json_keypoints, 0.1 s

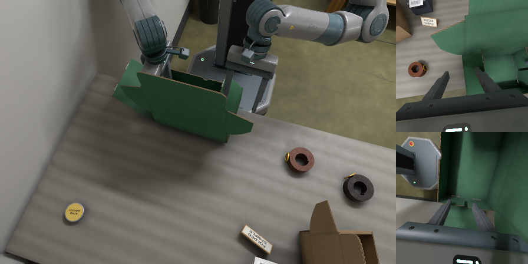R 520 -168 892, -3 0 -100, 100 -3 -3, 66. L 552 96 959, 42 -1 -91, -2 -100 0, 81. Base. Camera 962 92 1686, -36 -11 -92, -29 96 0
{"right": {"points": [524.3, -167.5, 1011.7, 477.6, -166.6, 893.2, 563.4, -169.1, 890.4]}, "left": {"points": [501.7, 96.8, 1068.3, 551.1, 45.5, 959.3, 553.6, 146.7, 959.7]}, "base": [0.0, 0.0, 0.000]}

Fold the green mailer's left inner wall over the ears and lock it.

{"right": {"points": [522.4, -166.4, 1001.9, 474.7, -164.8, 883.6, 561.1, -167.3, 880.4]}, "left": {"points": [500.4, 81.2, 1029.2, 549.4, 24.5, 920.8, 553.0, 133.7, 920.4]}, "base": [0.0, -0.1, 0.000]}
